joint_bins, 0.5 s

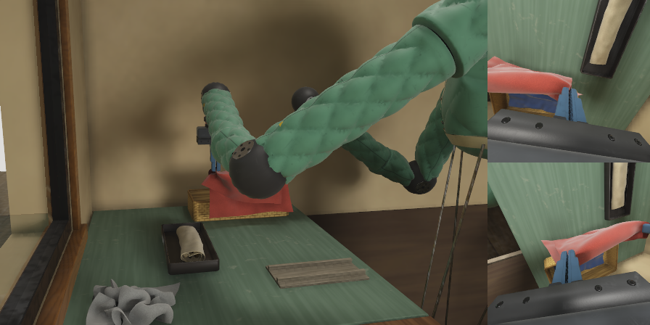R joints 16 23 -28 126 29 -106 92, 631 -116 200, 29 17 -94, 72 61 33, 2. L joints 50 20 -55 93 52 -104 1, 794 12 201, 2 -4 -100, 81 59 0, 3. Torso joints 824. Base. Camera 141 1219 467, 41 -89 -18, -91 -42 1

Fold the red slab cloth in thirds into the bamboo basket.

120 122 117 120 121 130 136 8 117 137 125 132 124 132 131 9 128 128 128 128
